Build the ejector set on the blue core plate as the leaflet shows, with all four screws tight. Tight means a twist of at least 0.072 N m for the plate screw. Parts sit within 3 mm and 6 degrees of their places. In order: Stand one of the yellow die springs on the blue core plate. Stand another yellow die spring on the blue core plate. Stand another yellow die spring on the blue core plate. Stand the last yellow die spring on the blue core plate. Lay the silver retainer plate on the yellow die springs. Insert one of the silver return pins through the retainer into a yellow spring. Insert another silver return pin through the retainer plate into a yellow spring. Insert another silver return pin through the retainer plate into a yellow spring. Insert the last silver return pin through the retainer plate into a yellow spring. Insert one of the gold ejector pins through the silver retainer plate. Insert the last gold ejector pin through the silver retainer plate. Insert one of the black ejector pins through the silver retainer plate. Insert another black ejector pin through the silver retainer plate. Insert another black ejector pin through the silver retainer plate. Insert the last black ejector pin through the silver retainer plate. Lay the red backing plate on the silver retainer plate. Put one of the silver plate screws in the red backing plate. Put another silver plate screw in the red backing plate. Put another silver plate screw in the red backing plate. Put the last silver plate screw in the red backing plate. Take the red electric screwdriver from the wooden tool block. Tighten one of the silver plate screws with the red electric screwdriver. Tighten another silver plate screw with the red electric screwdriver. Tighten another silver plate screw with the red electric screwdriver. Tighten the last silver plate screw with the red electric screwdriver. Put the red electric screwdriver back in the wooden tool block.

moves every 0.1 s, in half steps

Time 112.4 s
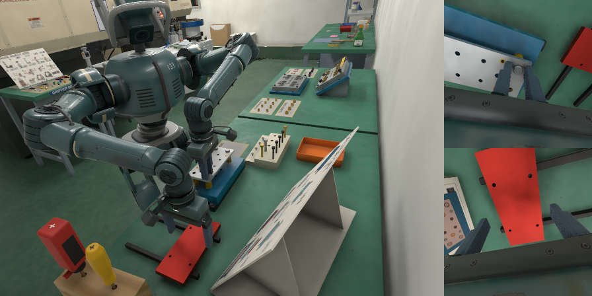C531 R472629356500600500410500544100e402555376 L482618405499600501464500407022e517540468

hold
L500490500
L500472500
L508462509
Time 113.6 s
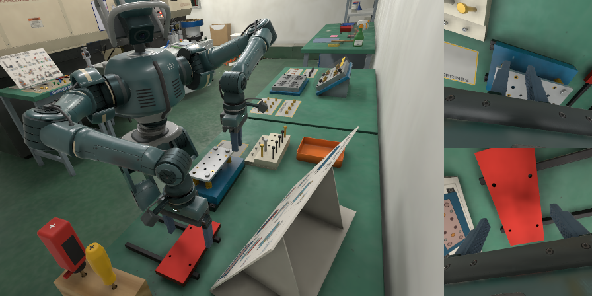C531 R472629356500600500410500544100e402555376 L508610431499600500464500407027e536533495

L571500568e531500580
L571500568
L570500569
L568502568
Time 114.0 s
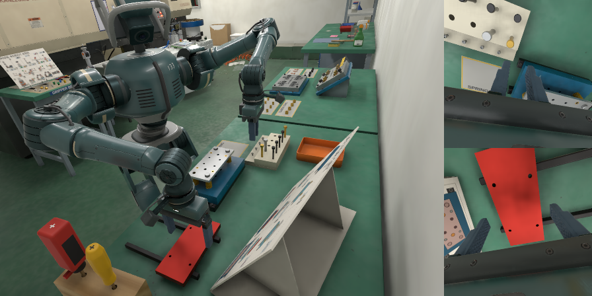C531 R472629356500600500410500544100e402555376 L524610446499600500464500407027e543535515

L566502562
L553512552501500499500
L534526531
L518530516e502508511
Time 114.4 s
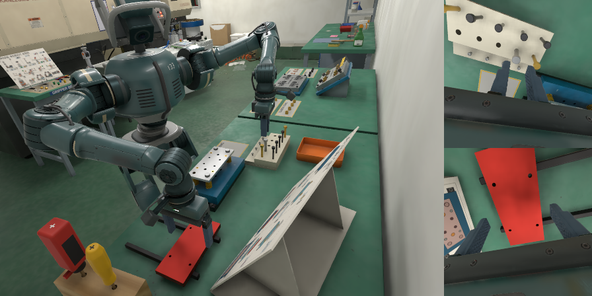C531 R472629356500600500410500544100e402555376 L534614456500600501464501407027e546539528

L505524506
L501514501
L500508500
hold
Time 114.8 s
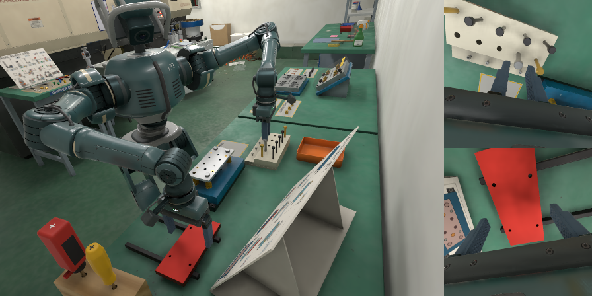C531 R472629356500600500410500544100e402555376 L535617457500600501464501407027e546540528

hold
hold
L499508499
L499516499
L500520500
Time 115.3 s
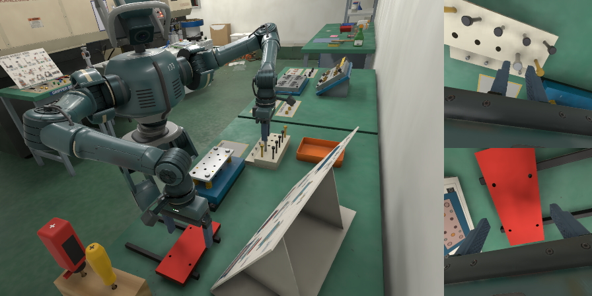C531 R472629356500600500410500544100e402555376 L534619456500600501464501407027e546541527

L500518500e506514500
L500510500e504512502
hold
L500500500
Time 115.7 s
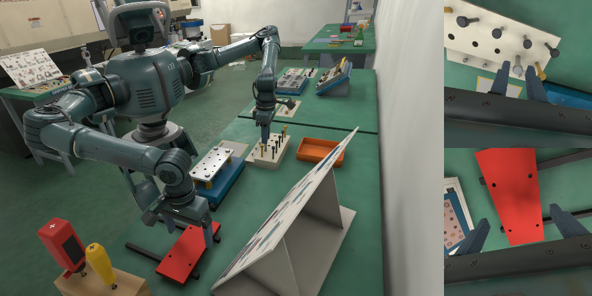C531 R472629356500600500410500544100e402555376 L535621456500600501464501407027e547543527

L500500500500500500481
hold
hold
hold
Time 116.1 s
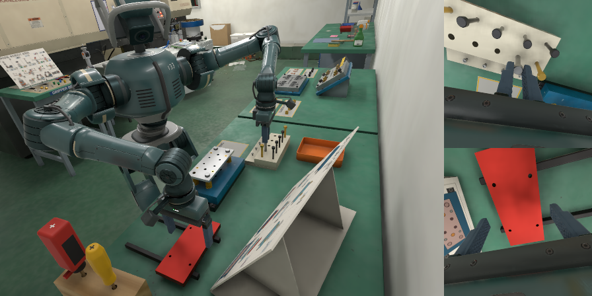C531 R472629356500600500410500544100e402555376 L535621456500600501464501407015e547543527

hold
hold
L500490500
L500470500
L497444500
